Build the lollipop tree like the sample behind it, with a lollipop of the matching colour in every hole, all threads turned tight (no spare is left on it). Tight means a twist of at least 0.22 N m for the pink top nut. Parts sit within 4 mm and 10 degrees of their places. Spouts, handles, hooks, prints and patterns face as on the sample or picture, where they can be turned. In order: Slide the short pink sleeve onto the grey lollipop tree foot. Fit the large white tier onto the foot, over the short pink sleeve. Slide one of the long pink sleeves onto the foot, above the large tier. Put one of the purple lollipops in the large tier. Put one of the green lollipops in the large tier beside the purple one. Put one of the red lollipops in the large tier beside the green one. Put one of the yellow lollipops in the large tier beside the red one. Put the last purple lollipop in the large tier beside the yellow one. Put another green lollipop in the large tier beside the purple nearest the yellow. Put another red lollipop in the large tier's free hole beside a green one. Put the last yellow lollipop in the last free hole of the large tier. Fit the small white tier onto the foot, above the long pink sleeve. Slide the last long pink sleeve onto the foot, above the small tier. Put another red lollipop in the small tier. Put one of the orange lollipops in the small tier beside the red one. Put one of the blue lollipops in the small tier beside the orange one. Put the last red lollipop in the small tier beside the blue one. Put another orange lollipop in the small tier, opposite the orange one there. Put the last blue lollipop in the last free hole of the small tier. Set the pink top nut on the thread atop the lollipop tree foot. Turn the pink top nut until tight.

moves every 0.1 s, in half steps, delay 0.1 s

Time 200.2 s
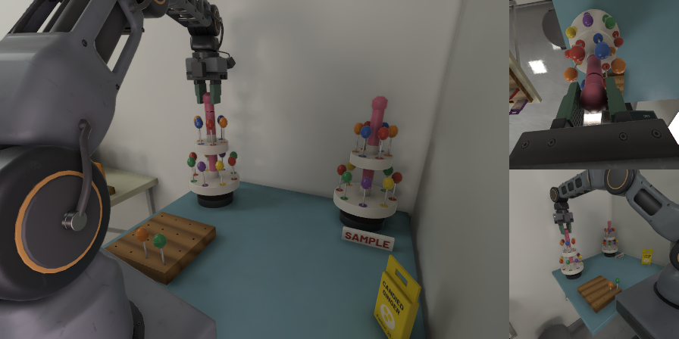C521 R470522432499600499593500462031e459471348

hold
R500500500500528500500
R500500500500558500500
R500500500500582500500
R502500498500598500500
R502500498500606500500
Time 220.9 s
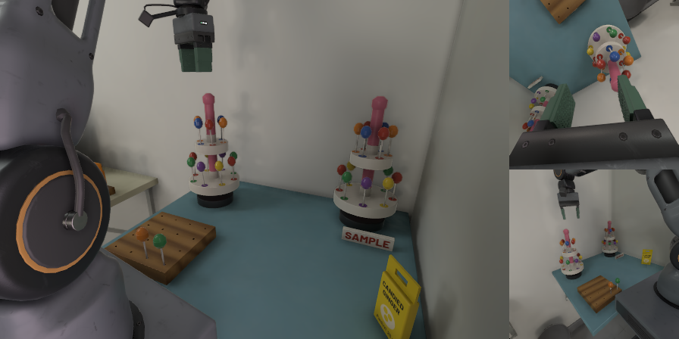C521 R466501415500600500435500576060e456458331

hold
hold
hold
hold
hold
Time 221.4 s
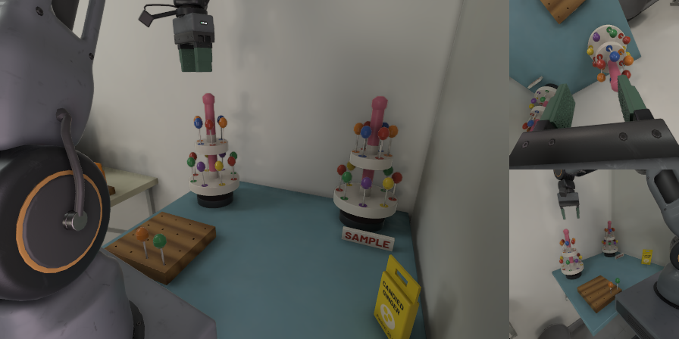C521 R466501415500600500435500576060e456458331

done
